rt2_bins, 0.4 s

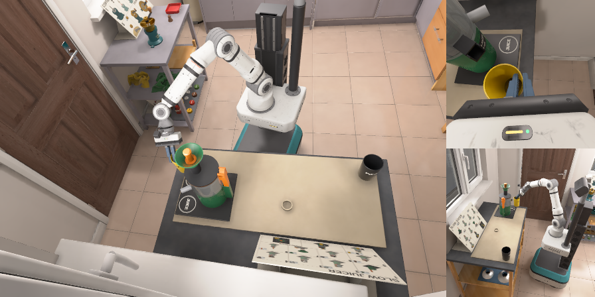R 647 -202 136, 56 27 -78, 38 -92 -5, 8. Camera 1062 407 1153, -44 -34 -83, -39 91 -16

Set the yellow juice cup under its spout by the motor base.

0 204 126 127 129 129 117 255
